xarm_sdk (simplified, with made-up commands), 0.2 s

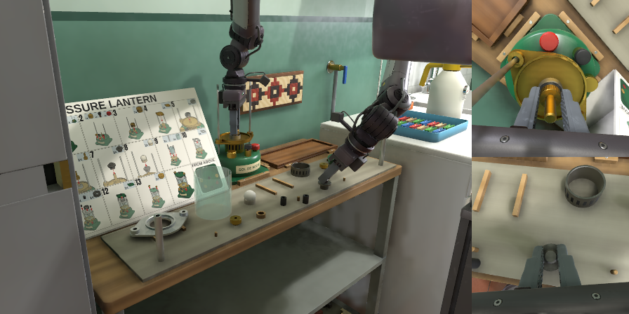R 319 -62 43, 57 13 -81, 22 -97 0, 17. L 587 32 138, 0 0 -100, -63 78 0, 26. Base. Camera -242 740 433, 72 -61 -33, -65 -76 0
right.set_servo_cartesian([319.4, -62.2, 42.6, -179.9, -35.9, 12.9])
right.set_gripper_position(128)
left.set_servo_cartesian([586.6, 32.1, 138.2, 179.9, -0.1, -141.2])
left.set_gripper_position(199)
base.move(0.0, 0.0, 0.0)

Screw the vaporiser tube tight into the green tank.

right.set_servo_cartesian([319.7, -62.3, 42.3, -179.8, -35.9, 12.9])
right.set_gripper_position(104)
left.set_servo_cartesian([587.4, 31.9, 139.3, 179.8, -0.1, -150.4])
left.set_gripper_position(314)
